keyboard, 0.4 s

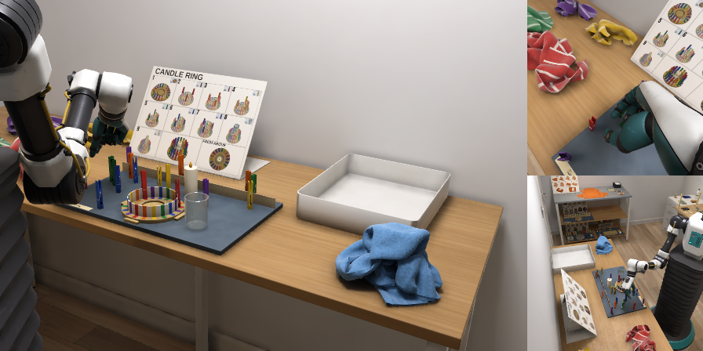R -417 460 1351, -40 92 -5, 3 7 100, 10, tips 15 29 124, 15 64 126, 6 44 74, -10 40 66, -22 39 60. Base. Camera 586, 1 36 93, 100 -3 0

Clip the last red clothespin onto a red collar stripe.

> a11 f4 w3 e3 x1
